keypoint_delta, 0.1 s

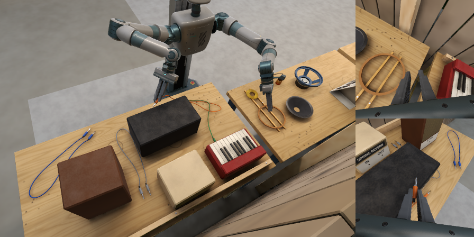R -42 937 729, -28 82 -50, -87 -1 48, 13. L 647 986 733, 34 79 -52, -47 -34 -82, 22. Base. Camera 1168, 6 84 54, 100 -8 0

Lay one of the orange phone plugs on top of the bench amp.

R527499493518501498537501478 L500500500500500500500500500 B500500500
